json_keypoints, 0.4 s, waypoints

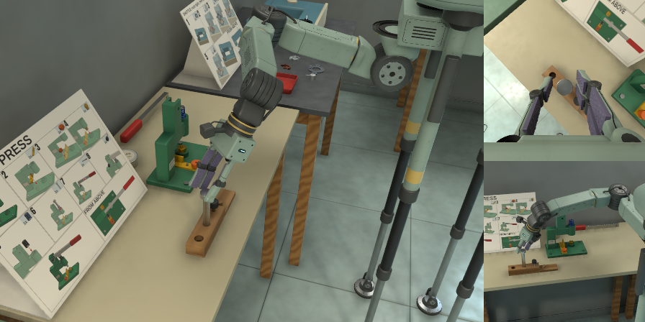R 575 531 137, 36 35 -86, 70 -71 0, 42. Base. Camera 299 1324 788, 20 -80 -57, -96 -27 4
{"arm": {"points": [531.3, 488.4, 240.1, 553.2, 552.6, 136.4, 596.4, 508.5, 136.6]}, "base": [0.0, 0.0, 0.000]}

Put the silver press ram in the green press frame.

{"arm": {"points": [531.3, 487.9, 232.2, 553.2, 552.1, 128.5, 596.4, 507.9, 128.7]}}
